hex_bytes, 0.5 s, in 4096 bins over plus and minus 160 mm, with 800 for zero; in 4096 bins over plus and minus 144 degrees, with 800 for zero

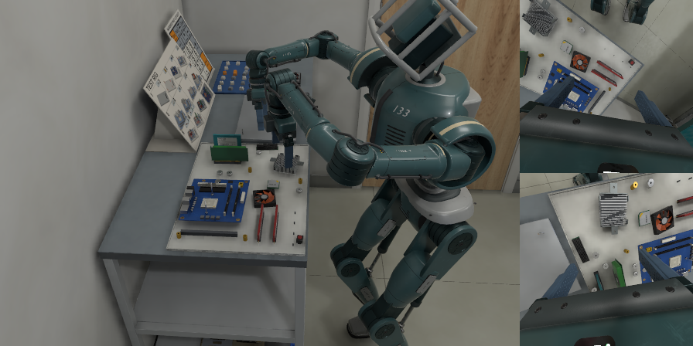R -27 917 1458, 5 96 -27, -11 -27 -96, 110. L 27 801 1120, 0 100 0, 25 0 -97, 110. Base. Camera 1916, -3 62 79, 100 4 0

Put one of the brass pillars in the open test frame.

6FDA8D93C84980B7BC000800800800800800800000800800800
